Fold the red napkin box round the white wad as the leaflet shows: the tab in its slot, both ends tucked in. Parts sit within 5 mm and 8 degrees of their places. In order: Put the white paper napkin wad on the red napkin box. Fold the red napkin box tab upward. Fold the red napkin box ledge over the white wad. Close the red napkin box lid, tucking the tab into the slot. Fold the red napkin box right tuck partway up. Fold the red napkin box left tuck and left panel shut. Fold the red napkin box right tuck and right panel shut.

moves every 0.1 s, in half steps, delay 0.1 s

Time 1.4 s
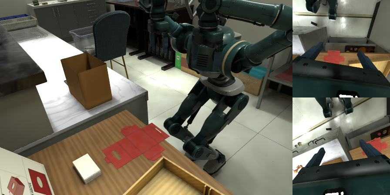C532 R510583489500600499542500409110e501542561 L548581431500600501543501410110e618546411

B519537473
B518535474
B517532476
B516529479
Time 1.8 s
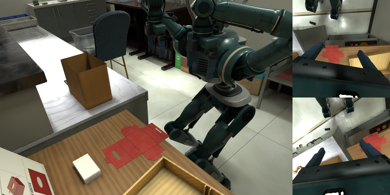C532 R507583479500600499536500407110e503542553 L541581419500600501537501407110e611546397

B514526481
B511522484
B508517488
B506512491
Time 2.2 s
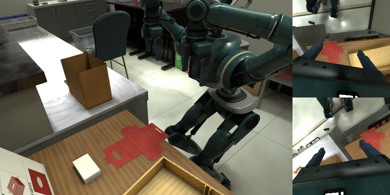C532 R503583471500600500530500405110e504542545 L533581409500600501531501405110e602546382

B503506495
B501503498
B501504498
B502508494
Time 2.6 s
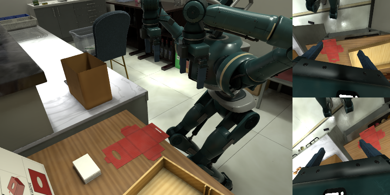C532 R502583469500600499529500404110e504542543 L532581407500600501530501405110e600546379

B503514491
B503519488
B504524485
B505527482
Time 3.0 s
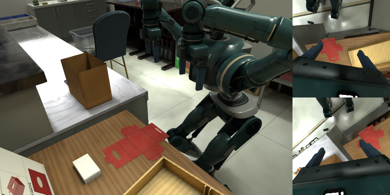C532 R502583466500600499526500404110e507542539 L530581402500600501527501404110e597546371

B506530479
B507533477
B507536476
B508538475
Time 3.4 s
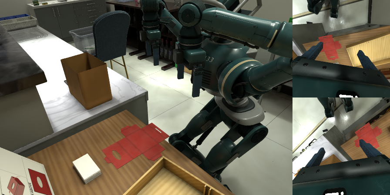C532 R502583459499600499521499402110e510542532 L526581394500600501522501402110e593546361

B508538475
B508539474
B508538474
B508538475
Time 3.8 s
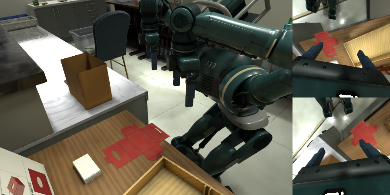C532 R501583448499600499513500401110e515542519 L520581381500600501514501401110e582546341

B507536476
B506534477
B506531479
B506527482
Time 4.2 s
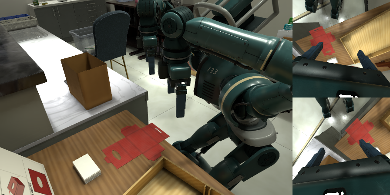C532 R499583439499600500506500400110e518542509 L513581371500600501507501400110e573546327

B505524484
B504520487
B503515490
B502510493
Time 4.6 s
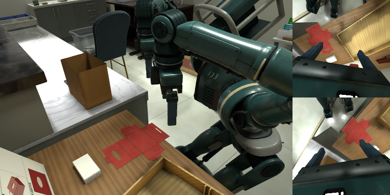C532 R498583433499600500502500400110e519542504 L509581365500600501503501400110e568546320

B501505496
hold
hold
hold
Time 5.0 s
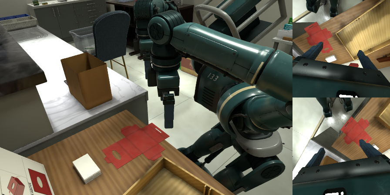C532 R497583432499600500501500400110e520542502 L508581363500600501501501400110e566546318

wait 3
L500500502502498500500
L500500502508494501500
L500500504512490503500e513506494
L497500506518486504500
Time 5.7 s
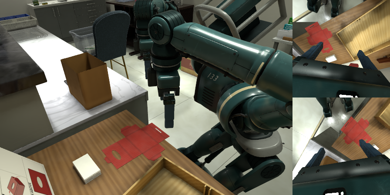C532 R497583432499600500501500400110e520542502 L508581364500600504504504400110e567547317

L497498510522482505500e521508490
L495496509528478503500e526510489
L494494513532474504500e530514487
L492490515538470505500e530522484
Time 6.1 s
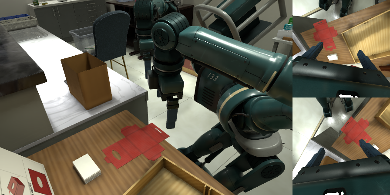C532 R497583432499600500501500400110e520542502 L507580365495598521518521404110e572549314

L488484515544468505500e533526480
L484478514550464504500e535530478
L482472516554462503500e533536478
L478464515559460499500e531540478
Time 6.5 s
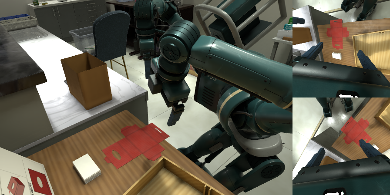C532 R497583432499600500501500400110e520542502 L504576368483586548539551423110e579555310

L474454511565460496500e531544478
L471448505571458493500e529548477
L466440496578458489500e525554477
L463434487582460486500e519558476
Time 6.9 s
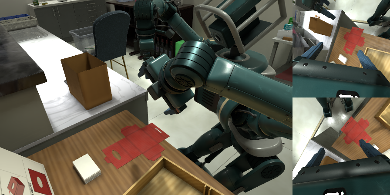C532 R497583432499600500501500400110e520542502 L498566369465556575558576471110e585565306

L458432479585464482500e511560477
L455434468587466476500
L450436460592470471500
L447442451595474467500e490562483
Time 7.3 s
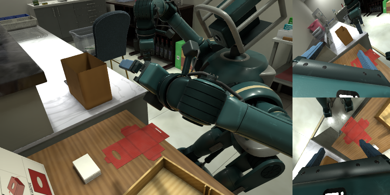C532 R497583432499600500501500400110e520542502 L490554364449516585567569527110e586574302

L442454447595480461500e482562484
L436468444594486457500e473556487
L428486447592490453500e467552488
L423502452591492449500e463544491
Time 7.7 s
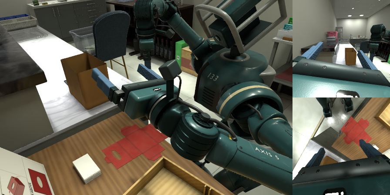C532 R497583432499600500501500400110e520542502 L477545350433472569570506571110e581589298

L420518464587496444500e457534493
L418536478582500441500e452526496
L418550494578502441500
L420564508572502438500
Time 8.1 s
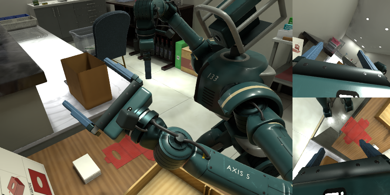C532 R497583432499600500501500400110e520542502 L460551343418464545557438554110e571595298

Re500500502 L425574521564502435500e447504504
L434582532556500434500e449494508
Re500500502 L441592541555498428500e449482508
L454602551549498429500e450478512
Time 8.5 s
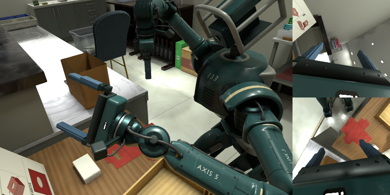C532 R497583432499600500501500400110e520542502 L448564345408481534527406521110e563596298

L473596543538494436500e460476511
L483596540530490437500e462472512
L494592535523488440500e466468512
L505588529517486444500e470468513
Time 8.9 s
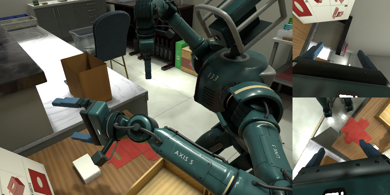C532 R497583432499600500501500400110e520542502 L441585355406516529480403489110e554591300

L514582520512482447500e474466513
L521574511508480451500e480460514
L526566503506480454500e484464512
L529558495503480460500e488464513
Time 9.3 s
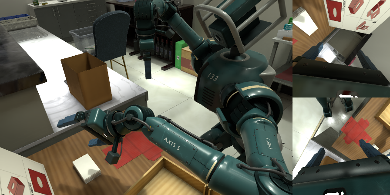C532 R497583432499600500501500400110e520542502 L444604360416551520445421472110e548582304

L527550489500480464500e491468511
L528540487500480470500e495470509
L528534485499482474500e497474510
L526528485499484478500e499478508
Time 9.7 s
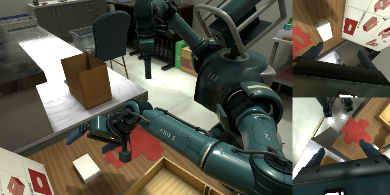C532 R497583432499600500501500400110e520542502 L451614359429569511433437462110e547576305

L522522487498486482500e497480508
L515516490497488488500e497484506
L511510491497492492500e498490504
Le500494502
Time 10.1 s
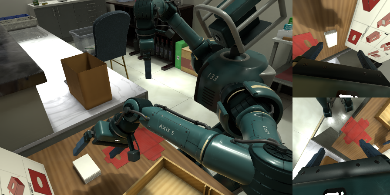C532 R497583432499600500501500400110e520542502 L455617356436577504429444457110e546573306

L502502498
hold
hold
R498504500500502498488 L500500502500498498470
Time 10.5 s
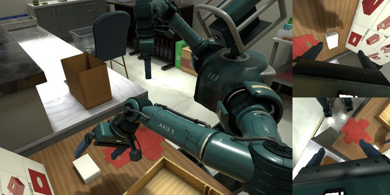C532 R497583432499600500501500400110e520542502 L456618356438578502429445456110e547573307

R488526499497512494500 L493508509501496490500e476498511
R478552497494524487500 L484518516502494482500e457494523
R472566499492532483500 L481526522501492476500e448486532
R470566498492532483500 L481524522501492476500
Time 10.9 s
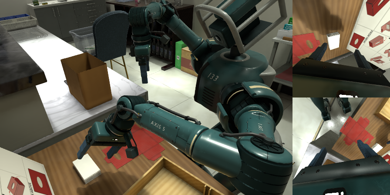C532 R494590432506600497489497401098e517544503 L454620358445583501426452453082e542572309

R472564497490532483500 L483524520501492476500
R472564497490532483500 L484524518501492476500
R470566496492532483500e477534509 L481522520501492476500
R470566496492532483500 L481522522501492476500
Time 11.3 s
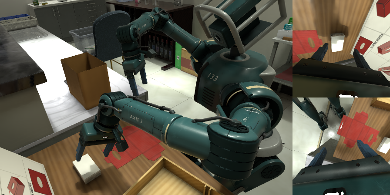C532 R488604431516598487466494406098e511552505 L450625362461592499421466449080e532569316

R470564496492532483500 L483524522503490476500
R470564496492532483500 L483524520503490476500
R470564496492532483500 L483522520501492478500
R468564494490532483500 L483520520501492478500
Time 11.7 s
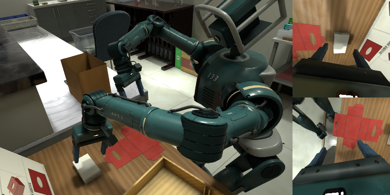C532 R481619430526594476442495419098e505563507 L446630367479598499420482442080e519569327

R468564496490532483500e483542508 L483520522501492476500
R470562496492530483500 L483522522501492476500
R472556497494528485500 L486520518500492480500
R476546495493524489500 L488514515500494484500
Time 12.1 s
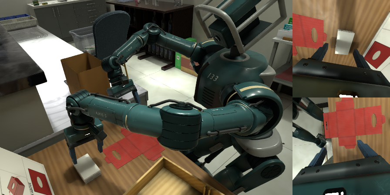C532 R475630429530589465427498432098e502569508 L443634371494600499421495438080e512571335

R486528498495514493500 L493508509501496490500
R494512499498506498500 L497504506
hold
L500500500500500500500
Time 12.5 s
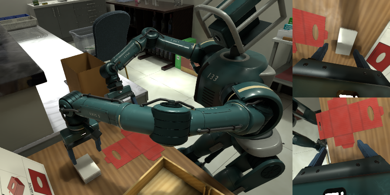C532 R472636429531587460421500439098e500575509 L442635373500600500423500436080e508573341

R500500500500500500500
hold
L500502498
L495510487500498500500
L491518475500496500500e498504498
L490530479
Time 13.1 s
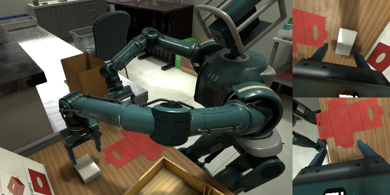C532 R472636429530587460421500439098e500575509 L441636372500600500423500436080e508574340

L495536491
L500540500
L500534500
L500526500
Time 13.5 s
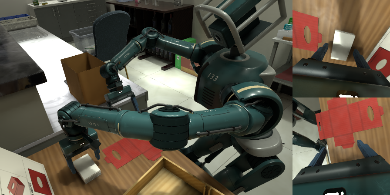C532 R472636429530587460421500439098e500575509 L440644369500600500424500435080e507577340

L500518500
L500510500
hold
hold
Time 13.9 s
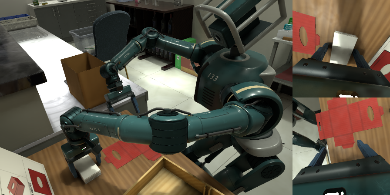C532 R472636429530587460421500439098e500575509 L440647369500600500424500435080e507578340

L500500500
hold
hold
L500500500500500500470
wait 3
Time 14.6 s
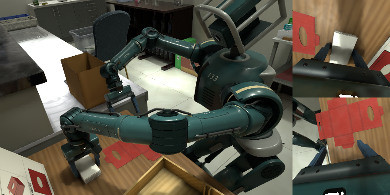C532 R472636429530587460421500439098e500575509 L440647369500600500424500435062e507578340

hold
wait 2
L500500500500500500492
L500486500
L502460500
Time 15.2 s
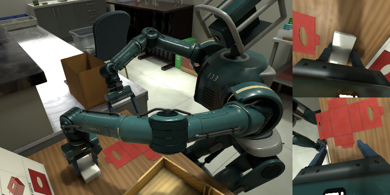C532 R472636429530587460421500439098e500575509 L440647369500600500424500435055e507578340

L513446510
L534456522500500500504e515466492
L556474539500502500500e522464485
L574488553e522470483
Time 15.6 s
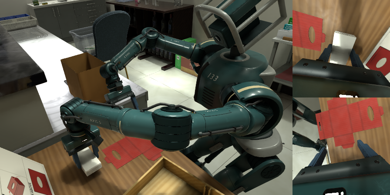C532 R472636429531587460421500439098e500575509 L443639371500600500424500435055e509574339

L587498563500502498500e520476484
L591500565500504498500e517478490
L589500565e513478495
L589502565e510480501
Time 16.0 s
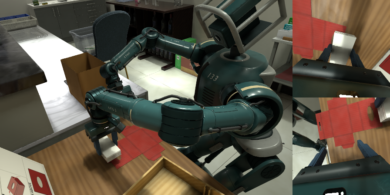C532 R472636429531587460421500439098e500575509 L460637384500600499423500437055e514568335

L591502565502502498500e505480509
L591502565502504498500e502480514
L583500560e500478520
L574500555e497480524
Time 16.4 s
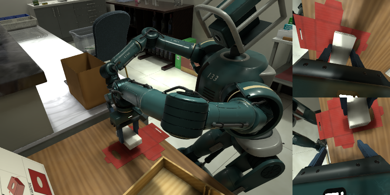C532 R472636429531587460421500439098e500575509 L478637398500600500422500438055e515563337

L554500539
L530500522500502498500
L509500507
hold
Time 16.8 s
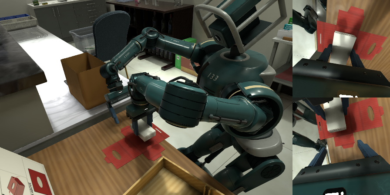C532 R472636429530587460421500439098e500575509 L489637407501600500421500439055e514560341

L500500500
hold
hold
L495518493500498500500
L489536489
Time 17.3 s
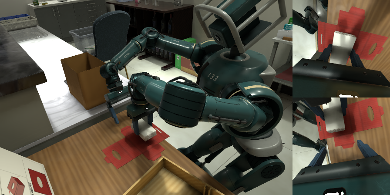C532 R472636429530587460421500439098e500575509 L489638406501600500421500438055e514561341

L488544486500498500500
L489536489502498500500
L495526493
L498516498
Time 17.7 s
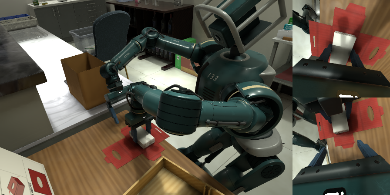C532 R472636429530587460421500439098e500575509 L487646404501600500422501437055e513564340

L500508500
L500508500500500500500
hold
hold
L500500500500500500500
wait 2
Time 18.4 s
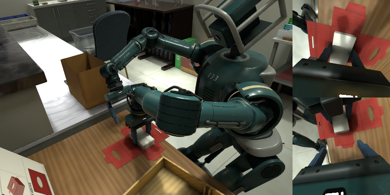C532 R472636429530587460421500439098e500575509 L487646404500600500422500437055e512565339

hold
L500500500500500500525
hold
hold
hold
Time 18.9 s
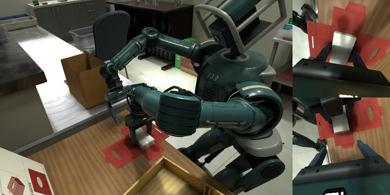C532 R472636429530587460421500439098e500575509 L487647404500600500422500437073e512565339

hold
hold
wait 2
L500496500
L500482500
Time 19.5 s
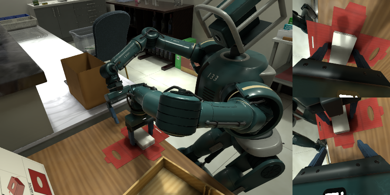C532 R472636429530587460421500439098e500575509 L487646404500600500422500437080e513565339

L500468500
L500460500
L500466500
L500480500
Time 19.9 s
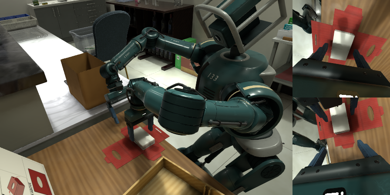C532 R472636429530587460421500439098e500575509 L487639404500600500422500437080e514563338

hold
hold
hold
R503504492 L461500475498500504460
R506506485 L421500452495500507460e501508490
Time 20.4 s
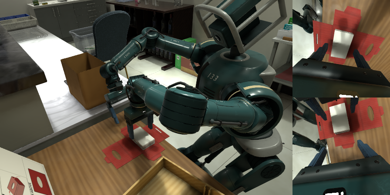C532 R472636429530587460421500439098e500575509 L487638404500600500422500438080e515563338

R509508479 L399500437493498507460e499510492
R509508479500502500500 L401500438493500507460e497512496
R509508479 L401500438493500509460
R506510481 L401500438493500511460
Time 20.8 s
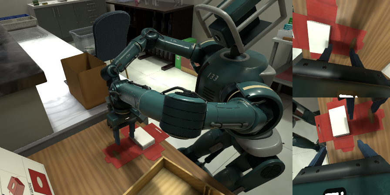C532 R474637425530587460420500439098e500575507 L469638392496600496422494437049e514565337

R506512483 L401498438493500509460
R504514486 L405498440493500509500e484516512
R503514492 L414498447495500509500e484512516
R502514498 L427498455495500507500
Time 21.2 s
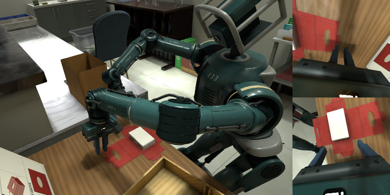C532 R475639421530587460420500440098e499576504 L450639379490599492423487438013e512569338

R500510500 L453500470495500505500
L479500487
R500502500 L494500497
hold
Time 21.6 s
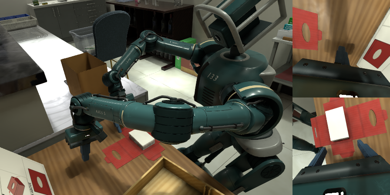C532 R475641421530587460420500440098e499577504 L439638372487598489423483438000e509571340

hold
hold
R500516500
R500530500
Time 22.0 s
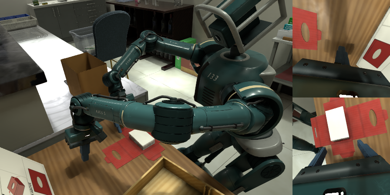C532 R475643421530587460420500440098e498578504 L439639372486598489423482438000e509571340

R500530500
R500518500
R500510500
hold
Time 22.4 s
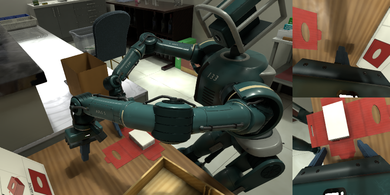C532 R475646421530587460420499440098e498580504 L439638372486598489423482438000e509571340

hold
R502504500500500498477
R500502500
hold
hold
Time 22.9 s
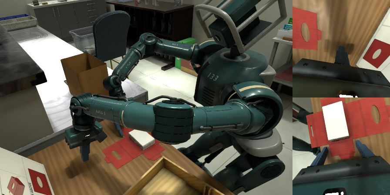C532 R475646421530586459420500440080e498580504 L439639372486598489423482438000e509571340

R498502500
R492502497
R482502496500500500495
R478502495
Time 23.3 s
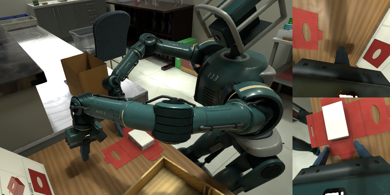C532 R473646420530586459420500440079e497581503 L439638372486598489423482438000e509571340

R474502495
R475502493
R477502493
R477502493
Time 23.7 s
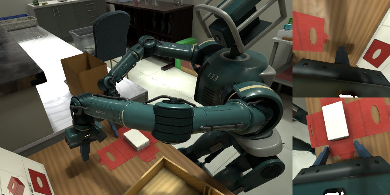C532 R468646419530586459420499440079e496583499 L439638372486598489423482438000e509571340

R474502495
R475502493
R480502496
R486502496
